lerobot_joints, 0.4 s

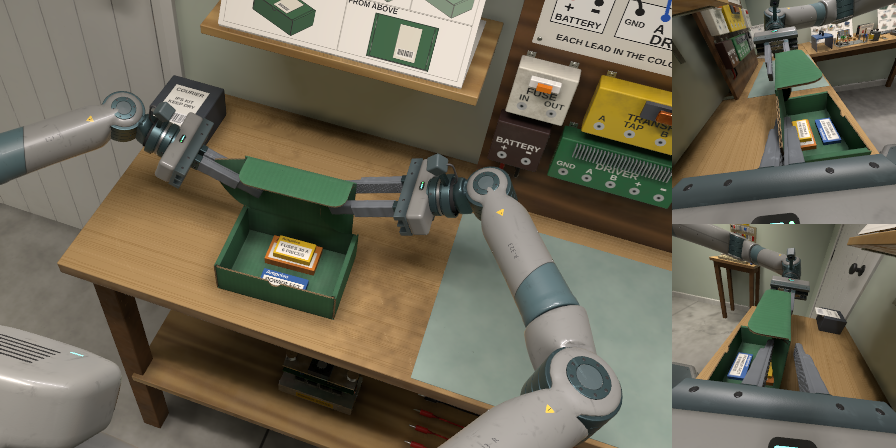R joints 78 38 -78 73 -37 61 -77, 714 -71 928, -4 93 -38, 100 5 4, 36. L joints 74 42 -79 80 -39 52 -75, 709 83 893, 6 -92 -38, -100 -6 -3, 2. Torso joints 578. Base. Camera -79 -297 1869, 61 18 -78, 34 -94 5
{"right_j1.pos": 78.0, "right_j2.pos": 37.5, "right_j3.pos": -78.0, "right_j4.pos": 73.4, "right_j5.pos": -37.0, "right_j6.pos": 60.8, "right_j7.pos": -77.3, "right_grip.pos": 28, "left_j1.pos": 74.4, "left_j2.pos": 41.6, "left_j3.pos": -78.6, "left_j4.pos": 80.1, "left_j5.pos": -39.3, "left_j6.pos": 51.5, "left_j7.pos": -75.1, "left_grip.pos": 2, "t1.pos": 577.9, "forward.pos": 0.0, "left.pos": 0.0, "turn_left.pos": 0.0}

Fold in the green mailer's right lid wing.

{"right_j1.pos": 78.0, "right_j2.pos": 37.4, "right_j3.pos": -78.0, "right_j4.pos": 73.3, "right_j5.pos": -37.1, "right_j6.pos": 60.7, "right_j7.pos": -77.2, "right_grip.pos": 0, "left_j1.pos": 74.4, "left_j2.pos": 41.5, "left_j3.pos": -78.6, "left_j4.pos": 80.2, "left_j5.pos": -39.3, "left_j6.pos": 51.6, "left_j7.pos": -75.3, "left_grip.pos": 0, "t1.pos": 577.9, "forward.pos": 0.2, "left.pos": 0.1, "turn_left.pos": 0.0}
